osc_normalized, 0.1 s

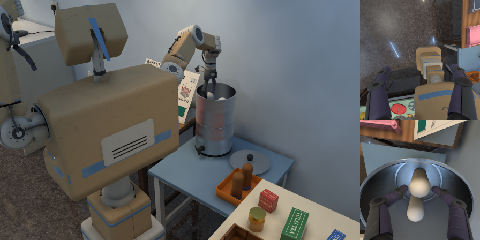R 251 -735 326, 0 0 -100, 26 -97 0, 50, tips 0 -34 146, 0 33 147. L 379 156 660, 0 0 -100, 0 -100 0, 126, tips 0 75 146, 0 -74 147. Base. Camera -886 450 1145, 65 -56 -51, -65 -76 0

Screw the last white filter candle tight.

[-0.001, -0.004, 0.002, -0.006, 0.003, 0.184, 0.20, 0.000, 0.000, 0.000, 0.000, 0.000, 0.000, 0.000, 0.000, 0.000, 0.000, 0.000, 0.000, -1.00, 0.000, 0.000, 0.000, 0.000, 0.000, 0.000, 0.000, 0.000, 0.000]
